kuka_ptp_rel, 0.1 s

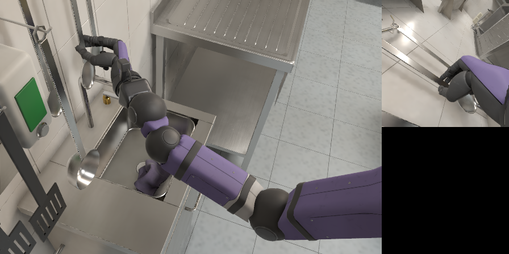R joints -1 27 84 31 -20 81, 731 -109 1282, 99 16 0, 16 -99 -3, 13, tips 15 33 122, 24 61 123, 6 62 123, -8 28 65, -17 31 57. Torso joints 460. Base. Camera 248 362 1819, 24 -57 -78, -88 -48 8

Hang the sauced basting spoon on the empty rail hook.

PTP_REL {A1 -0.12, A2 0.71, A3 -1.38, A4 0.01, A5 0.60, A6 0.33}
GRIP(0.4)
